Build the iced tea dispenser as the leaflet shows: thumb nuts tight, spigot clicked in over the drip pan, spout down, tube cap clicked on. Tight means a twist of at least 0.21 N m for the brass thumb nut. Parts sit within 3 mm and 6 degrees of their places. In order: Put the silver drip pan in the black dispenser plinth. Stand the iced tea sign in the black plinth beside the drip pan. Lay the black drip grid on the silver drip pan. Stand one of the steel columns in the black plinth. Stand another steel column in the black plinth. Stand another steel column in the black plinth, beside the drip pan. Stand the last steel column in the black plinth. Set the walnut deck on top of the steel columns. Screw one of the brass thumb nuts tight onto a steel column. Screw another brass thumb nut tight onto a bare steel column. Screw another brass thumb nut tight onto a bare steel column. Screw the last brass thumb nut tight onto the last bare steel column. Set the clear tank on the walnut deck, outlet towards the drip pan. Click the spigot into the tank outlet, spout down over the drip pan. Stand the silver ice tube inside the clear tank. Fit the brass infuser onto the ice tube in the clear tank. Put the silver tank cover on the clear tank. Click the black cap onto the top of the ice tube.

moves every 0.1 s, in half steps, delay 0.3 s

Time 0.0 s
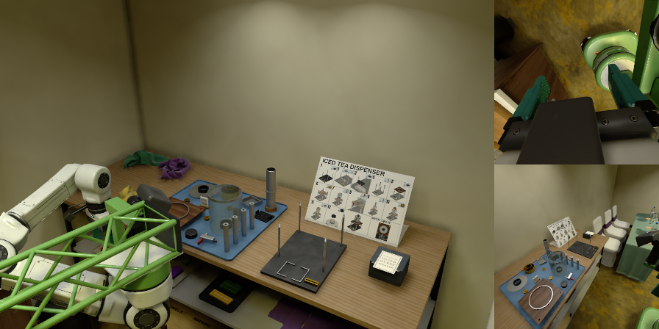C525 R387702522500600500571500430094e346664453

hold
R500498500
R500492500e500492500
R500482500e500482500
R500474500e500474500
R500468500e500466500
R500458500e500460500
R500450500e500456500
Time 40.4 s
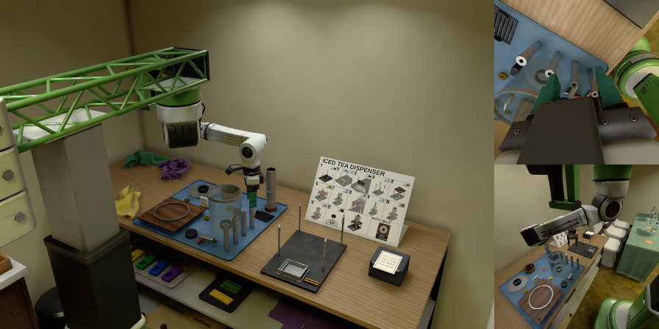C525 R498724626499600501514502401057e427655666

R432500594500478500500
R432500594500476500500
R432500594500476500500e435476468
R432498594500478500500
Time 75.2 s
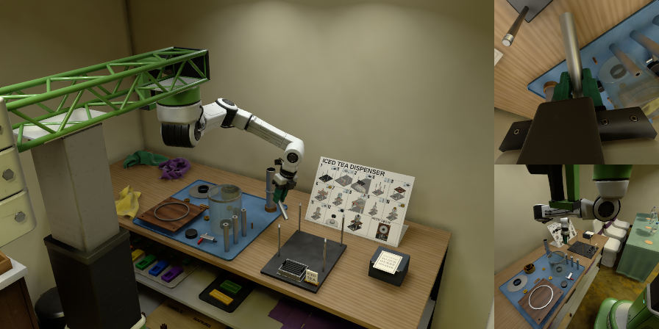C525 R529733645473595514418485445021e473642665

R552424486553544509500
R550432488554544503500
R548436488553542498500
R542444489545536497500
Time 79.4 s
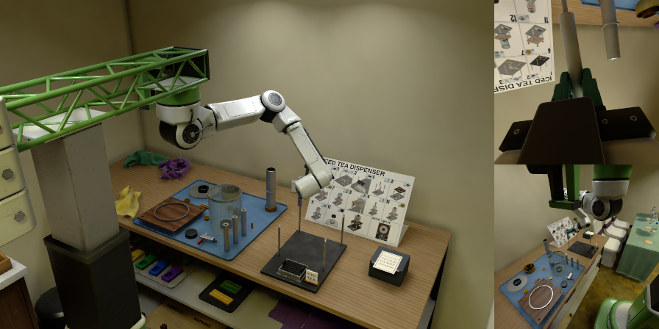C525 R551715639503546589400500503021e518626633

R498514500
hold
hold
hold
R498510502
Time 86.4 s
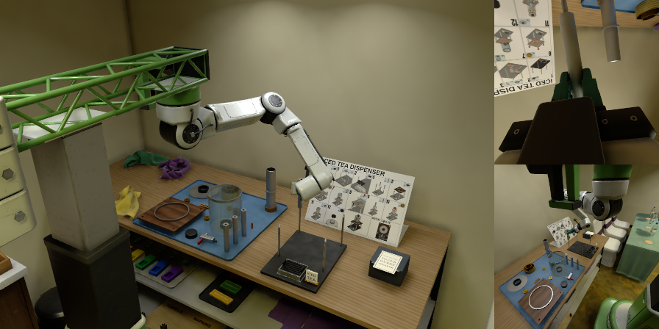C525 R551717639503546589400500503021e518628633

R500582498e509564477
R500590498e507568475
R500590500e503572474
R500580500e499564478
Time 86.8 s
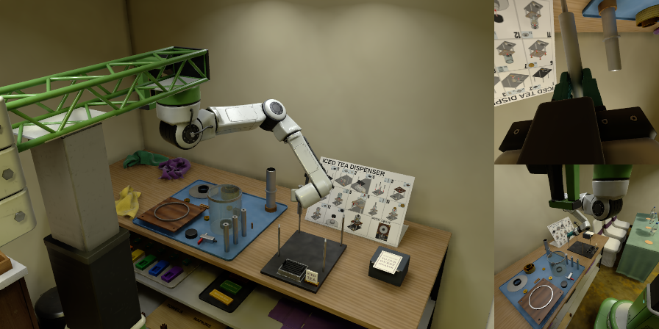C525 R551727639503546589400499503021e519634632

R500564500500502498500e492558487
R500544500e486548496
R498530500e488534501
R500514500500500500500e494518499
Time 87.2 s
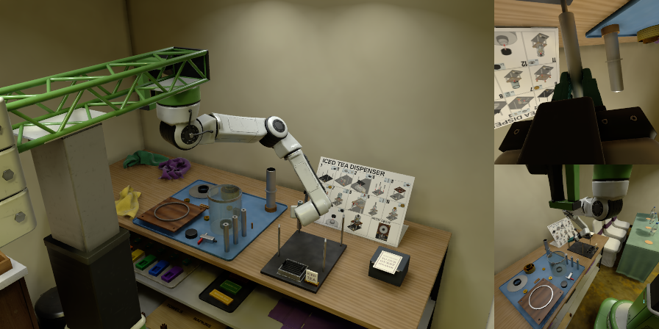C525 R551744639503546589400500503021e520649626

hold
hold
R500506500498500500517
hold
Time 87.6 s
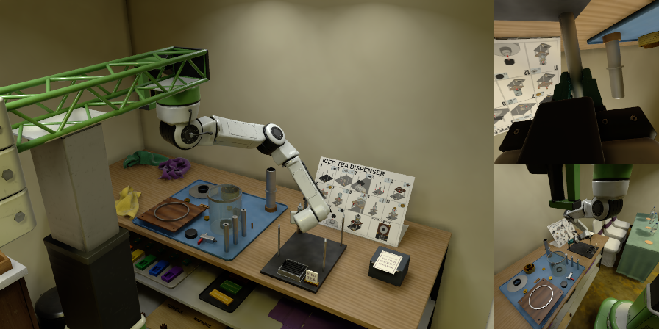C525 R551749639503545589400500504021e518656625

hold
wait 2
R498498500
hold
hold
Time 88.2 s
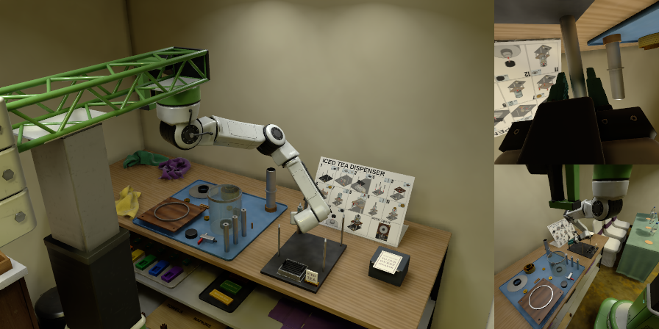C525 R551750639503546589400500504036e518657625

hold
R500478500
R500454500
R500424500
R496408498498498500497
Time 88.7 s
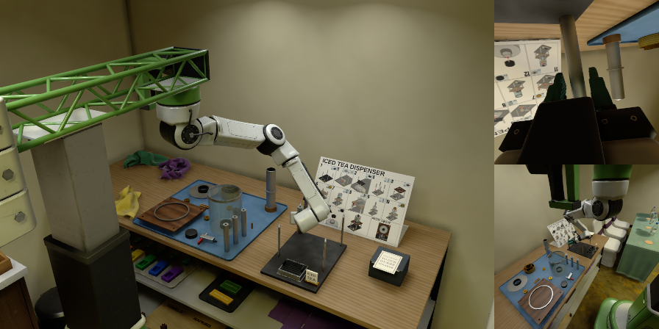C525 R551750639503546589400500504038e518657626

R479414491492494501497e491428537
R456436481482486500500e481440542
R435466470470476498500
R420490464460470499500
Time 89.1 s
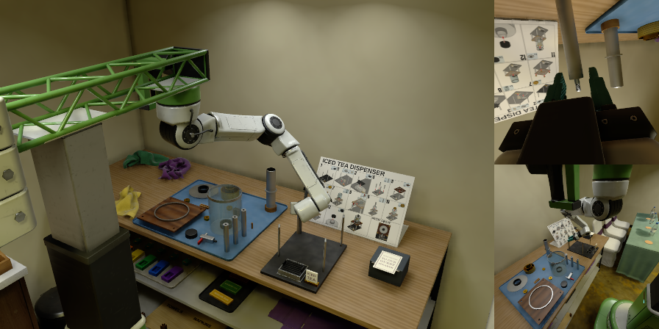C525 R551736639503546589400500503038e517646631

R406506460454466496500
R398510459453464492500
R395512471453464488500e393508584
R397514485451464486500e371504585
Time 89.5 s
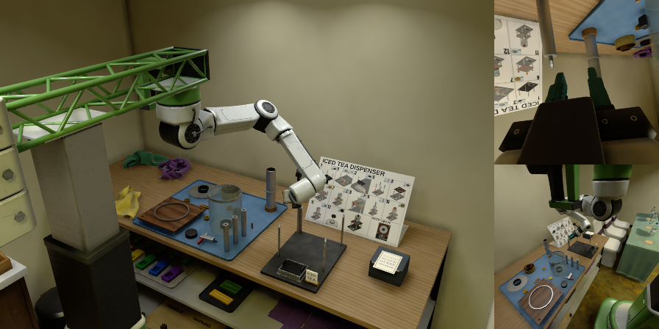C525 R539728634492563577401500489035e510637642

R401516506454464484500
R407518523454464480500
R413518536456466479500
R422516543459466477500
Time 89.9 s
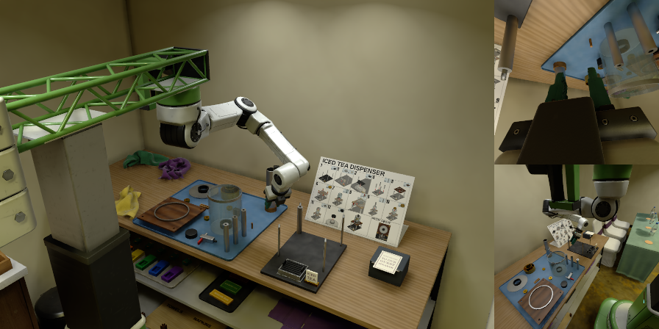C525 R518730628482585549406501465035e488639659

R439516541465470476500e315500512
R452516532470474478500e350506494
R469516522482482486500e400508490
R480516514489490491500e443506491
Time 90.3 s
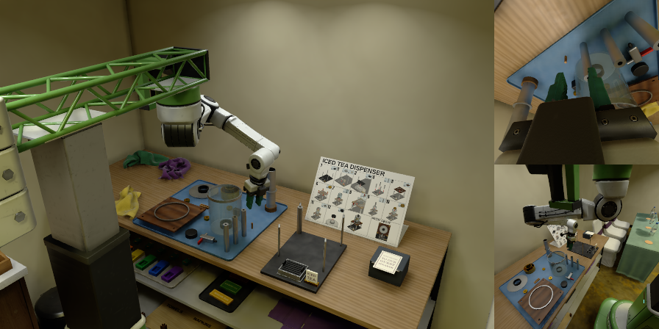C525 R500733634488598517418500443035e449639670

R489512509e470506494
R493506505498498498500e484506496
R498502502e494500499
Re498500500
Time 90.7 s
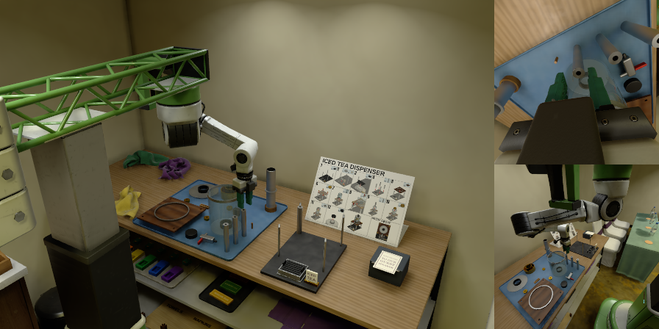C525 R493737639499600501426500433035e426640669

hold
R500500500
hold
hold
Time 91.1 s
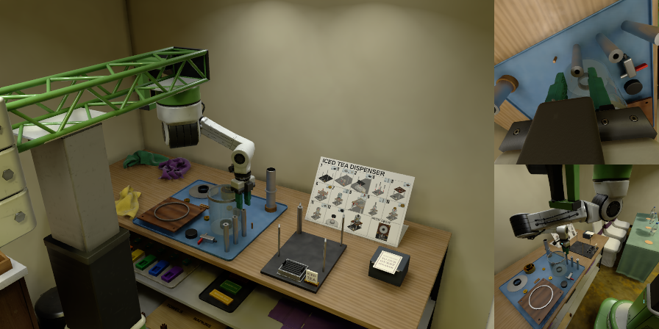C525 R491738640500600500427500432035e424641668

R500514498
R500532498
R498544498
R498548500
R500542500
R500530500
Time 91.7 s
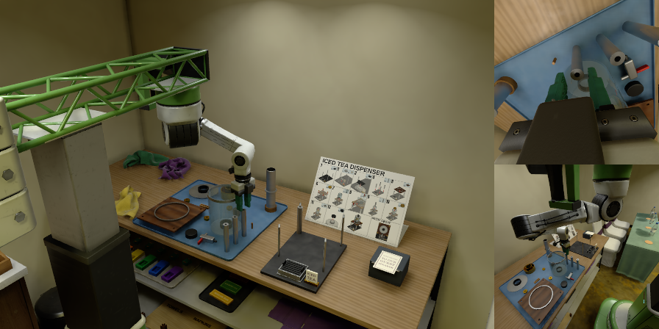C525 R492741640500600500427500432035e424643668

R500516500
hold
hold
R500498498500500500465
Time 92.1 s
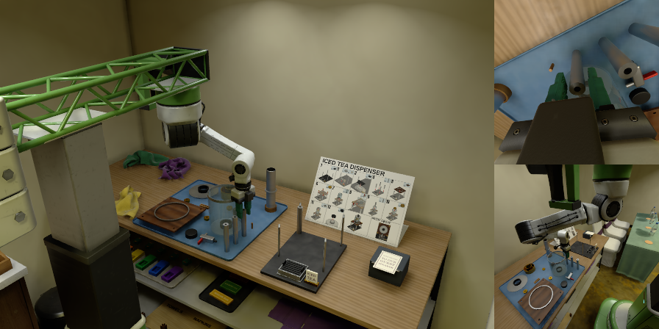C525 R491749640500600500427500432035e425649667

hold
hold
hold
hold
hold
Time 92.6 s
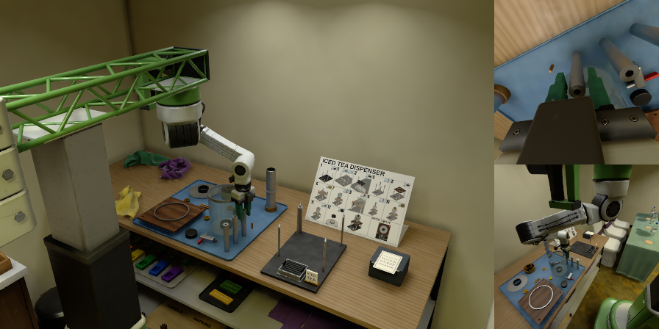C525 R491750640500600500427500432030e425650667

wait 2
R500488500
R500476500
R500458500
R504446498
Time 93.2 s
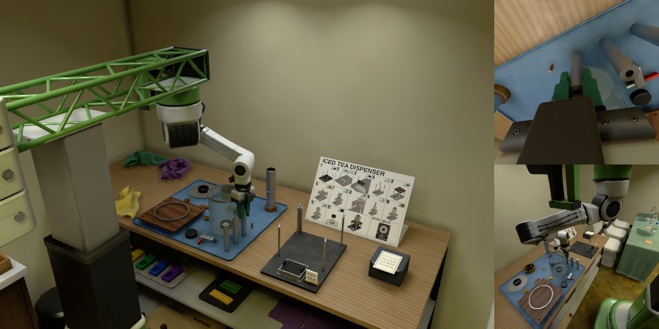C525 R491750640500600500427500432021e425650667

R538440488e535466512
R573442477
R596450469
R603456468
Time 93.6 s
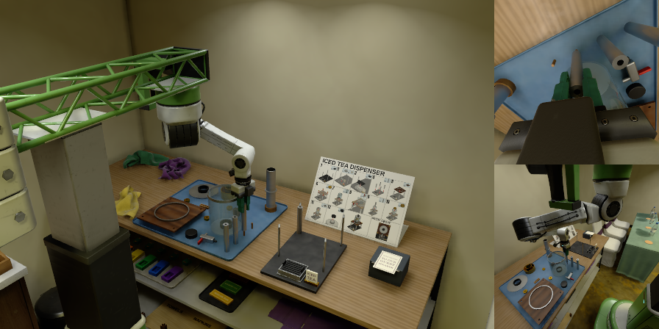C525 R492741640500600500427500432021e424645668

R605460466e607498499
R605462466e608494493
R605464466e606494487
R605464466e601494482
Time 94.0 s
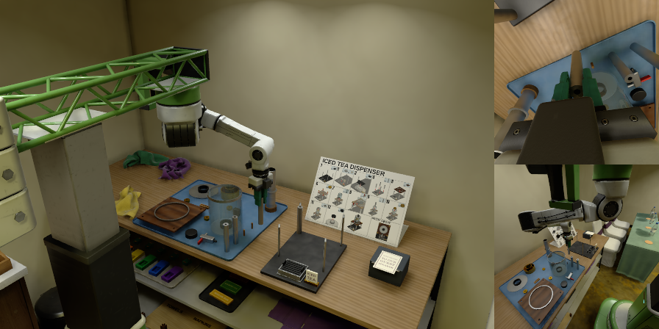C525 R512731634500600500427500432021e441643670

R605464466e600494476
R605462466e598492470
R605462466e595490465
R605462468e591488461
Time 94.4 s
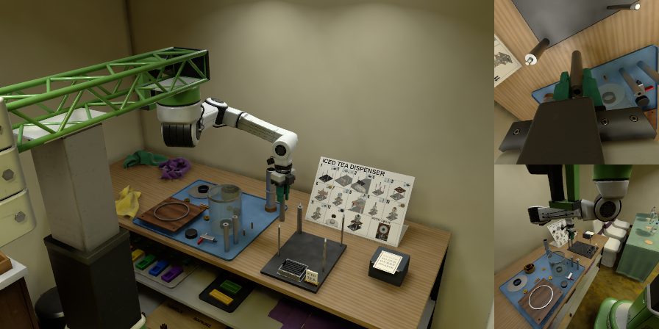C525 R534723627500600500427500432021e464641668

R605462468e588488456
R605464466e587486450
R605464466e585486444
R603464466e584486438
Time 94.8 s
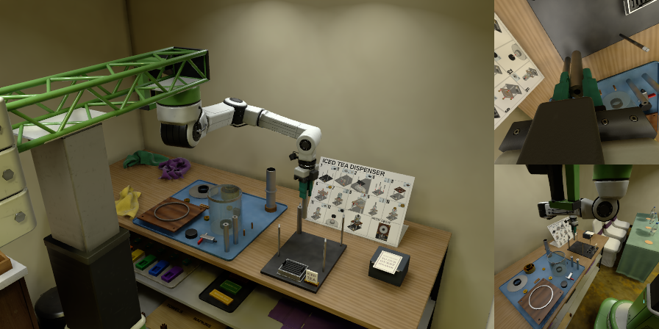C525 R556716621499600500427500432021e484640661

R598470470e574492437
R588476472e566492438
R563488479
R538496488
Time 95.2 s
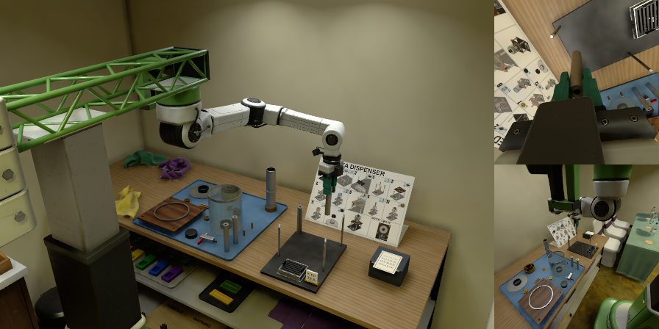C525 R578709614499600500427499432021e502637649

R519500496
R510502499
R506500499
hold
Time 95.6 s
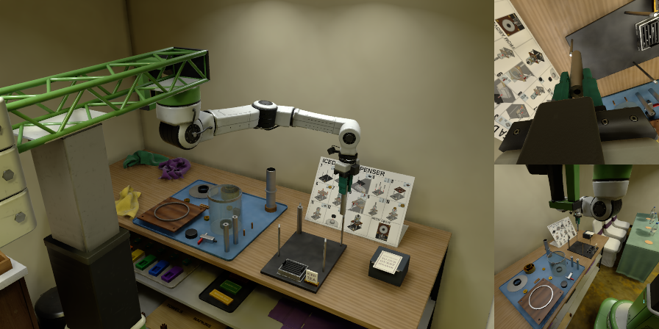C525 R590707610500600500427500432021e513636639

hold
hold
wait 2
R498498500
hold
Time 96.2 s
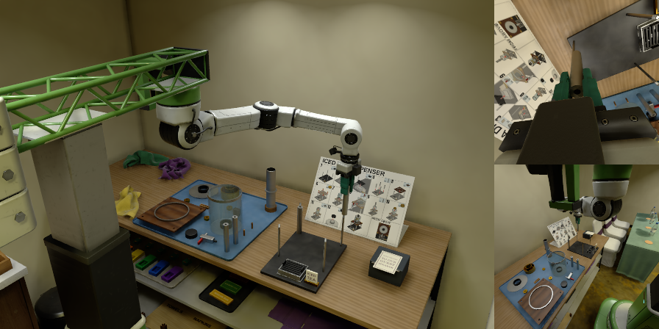C525 R591707610500600500427500432021e514637638

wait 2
R501502510
R502506518
R502508518
R501506510
R502504504
R500506500
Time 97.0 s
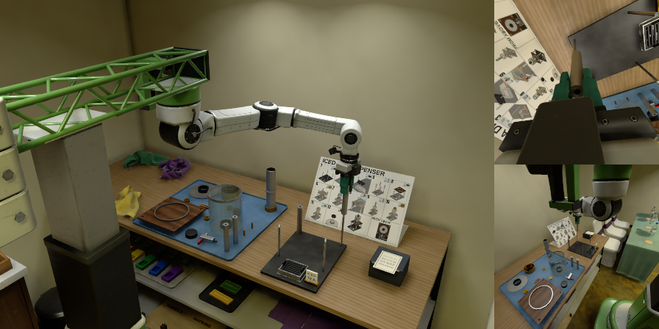C525 R591707612500600500427500432021e514637638

R500510498
R500514500
R500520500
R500524500
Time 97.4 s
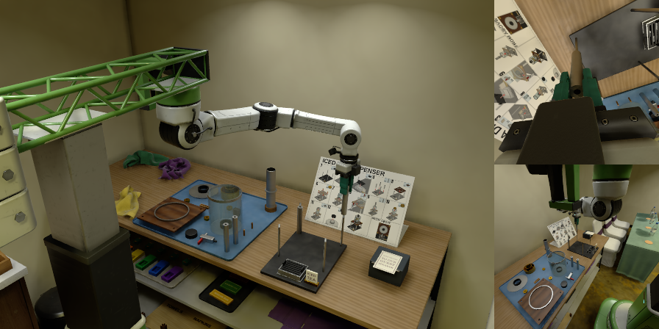C525 R591709614500600500427500432021e513638638

R500518500
R498510500
hold
hold
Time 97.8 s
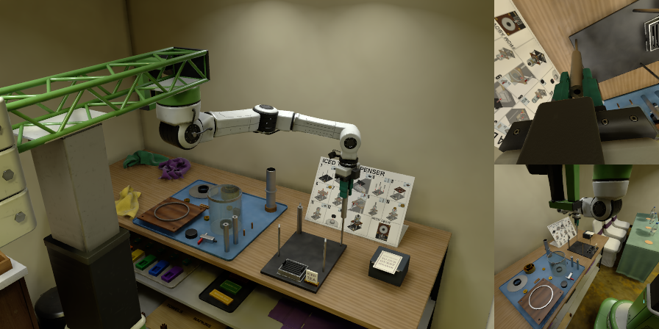C525 R591713613500600500427500432021e514640638

R500506500
R500502502
R500500502
R498500502
hold
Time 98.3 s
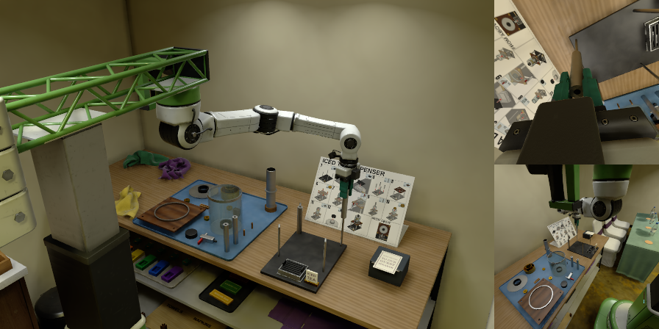C525 R591713613500600500427500432021e514640637

R496500500
hold
R498500498
hold
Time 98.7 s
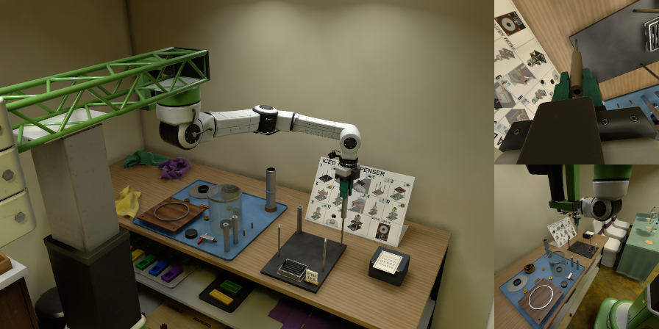C525 R591713614500600500427500432021e513641638

R500500496
R502500498
R502502500
R500504502
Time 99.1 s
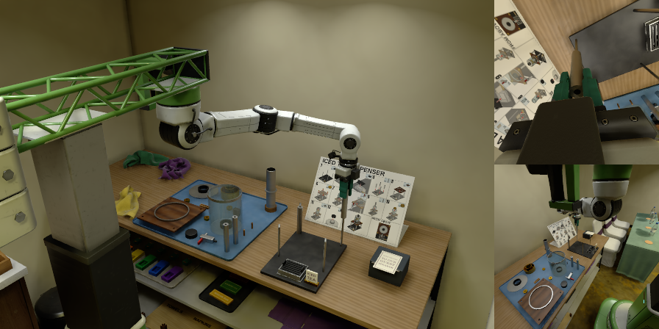C525 R591713613500600500427500432021e513640638

R498506502e498500502
Re498498502
R500500500
hold
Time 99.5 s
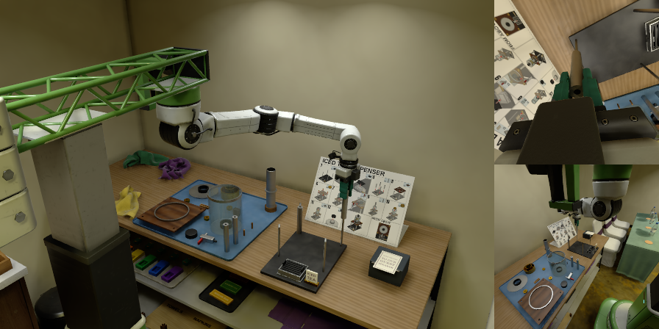C525 R591714613500600500427500432021e514641637

hold
hold
R500518500
R500540500
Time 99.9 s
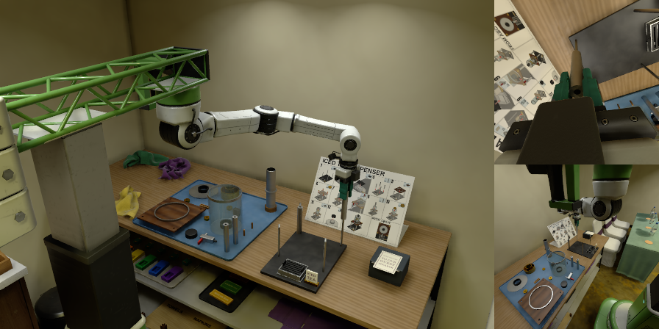C525 R591714613500600500427500432021e514641637

R500566500
R500582500e502542482
R498592500e505544478
R498590500e505546474
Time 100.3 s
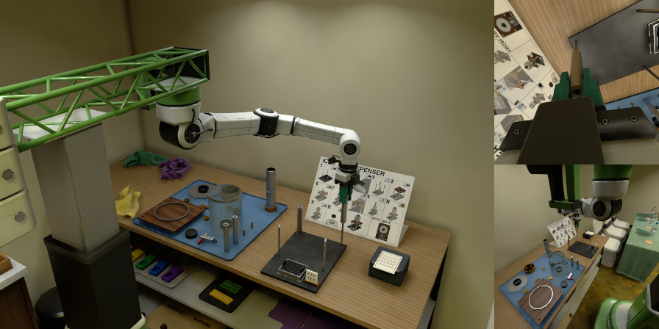C525 R591720613500600500427500432021e514643637

R500578500e501544474
R500564500e501534476
R500544502
R500528502
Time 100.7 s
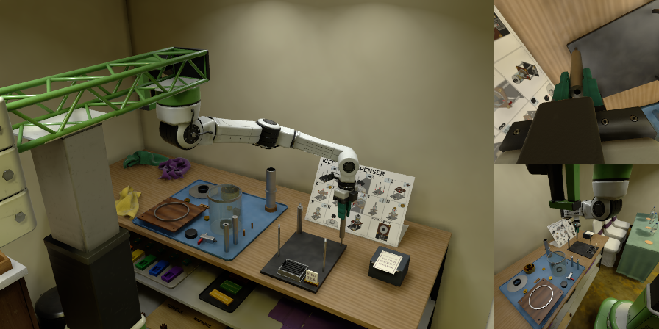C525 R591738613500600500427500432021e515653632

R500514502
hold
hold
R498500500500500500515
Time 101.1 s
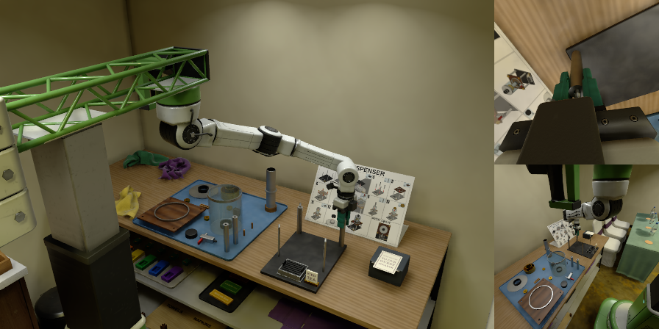C525 R591747613500600500427500432021e516658628

hold
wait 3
R500500500
hold
hold
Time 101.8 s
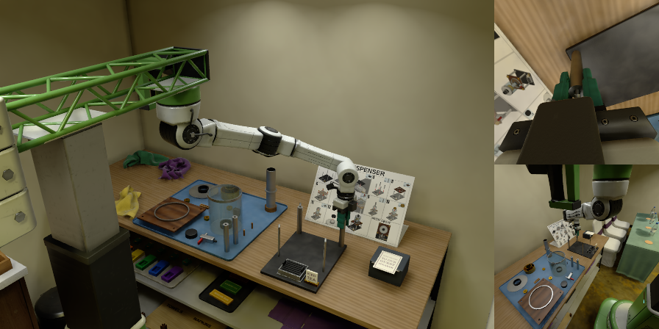C525 R591747613500600500427500432025e515659628

hold
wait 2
R500476500
R500448500
R498416502
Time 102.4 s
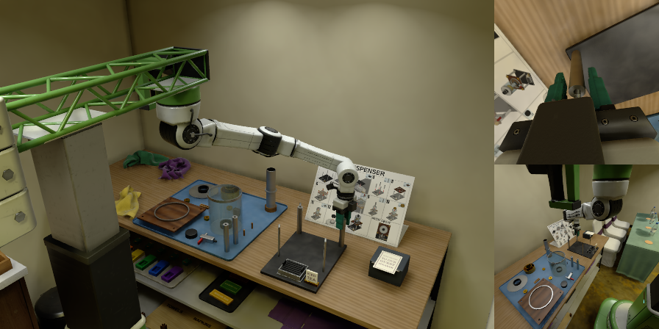C525 R591747613500600500427500432036e515659628

R488402501e486442545
R455414505e464444566
R418440510e440458581
R393470515e423478583
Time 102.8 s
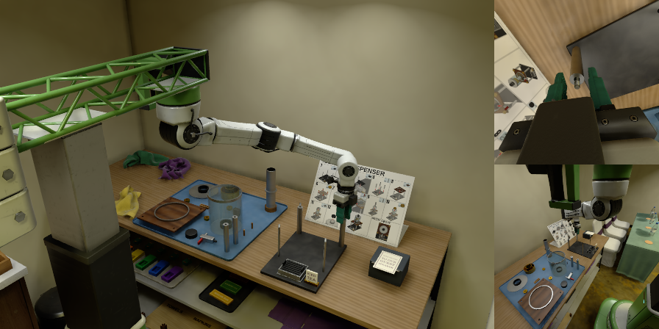C525 R591738613500600500427500432036e514654632

R385490514e416490576
R381506514e411500568
R381512514e412498560
R381514514e413498552
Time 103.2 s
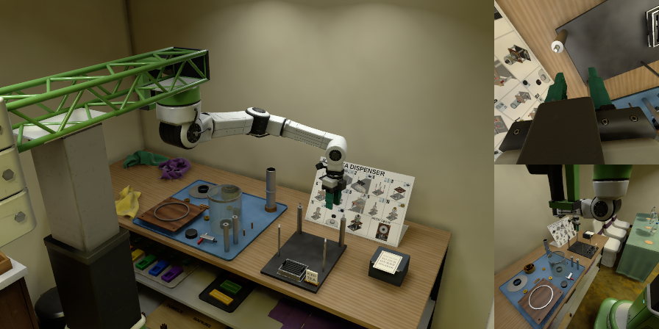C525 R577724615501600500427501432036e503645647

R383516514e412500546
R383516514e408500541
R383516516e405498537
R383514516e404498531
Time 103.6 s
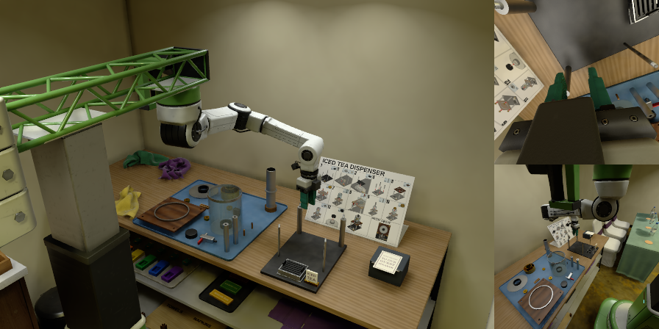C525 R553726618501600500427501432036e485644660

R383512514e402496524
R383512514e399492520
R383514514e398492514
R383516514e394490509
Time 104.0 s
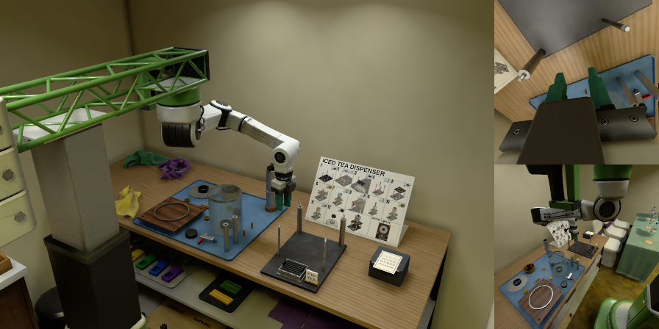C525 R529729621501600500427501432036e465644667

R387516514e395486503
R394516513e398484498
R406518511e412488491
R433518508
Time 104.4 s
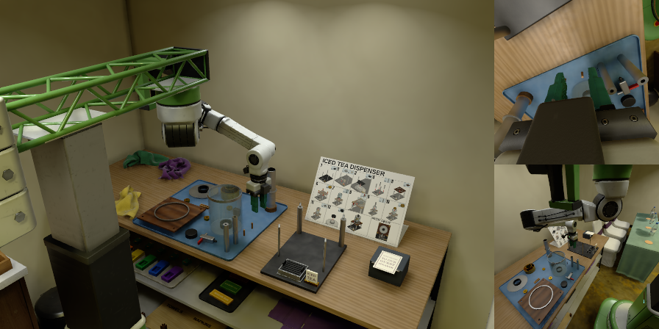C525 R501733624501600500427500432036e438641670

R461516505
R479510504
R490506501
hold
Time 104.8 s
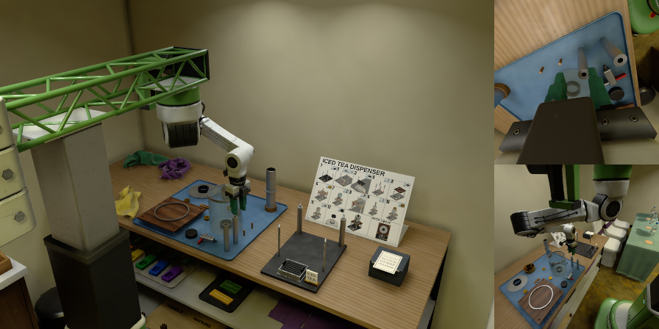C525 R485736626501600500427500432036e425640669

R498502500
hold
hold
hold
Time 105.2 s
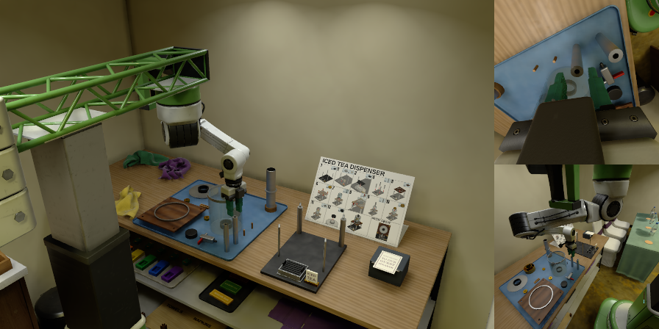C525 R483737626500600500427500432036e422640668

hold
hold
R502498498
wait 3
R500516500
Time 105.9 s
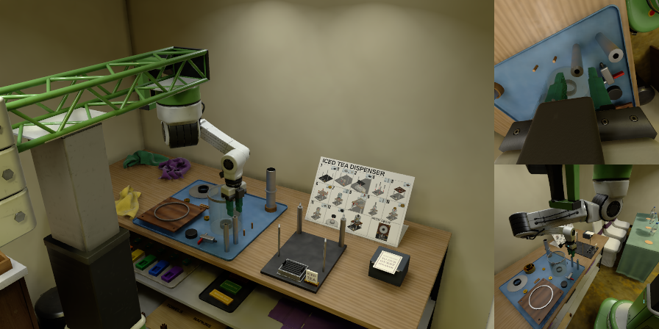C525 R483738626500600500427500432036e422640668

R498532498
R498544498
R500548500
R500542500
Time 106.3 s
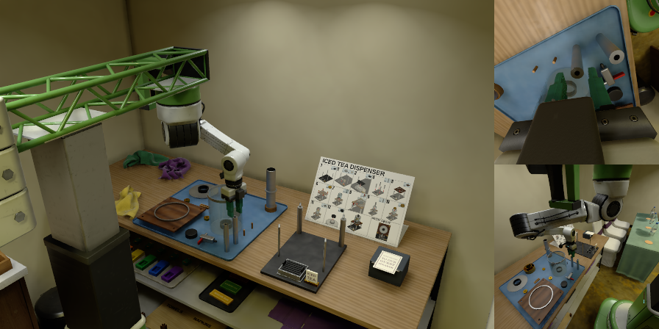C525 R483740626500600500427500432036e423641668

R500530500
R500516500
hold
hold
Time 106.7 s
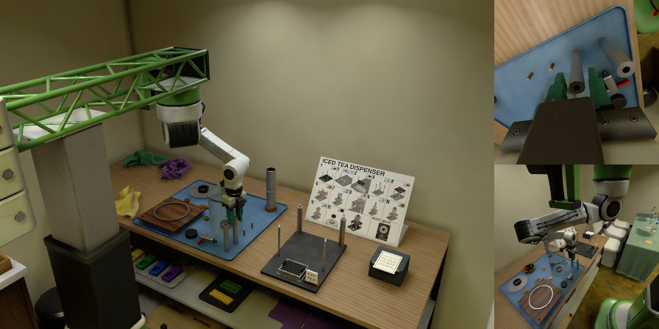C525 R482749626500600500427500432036e424648667

R500498500500498500464
hold
hold
hold
hold
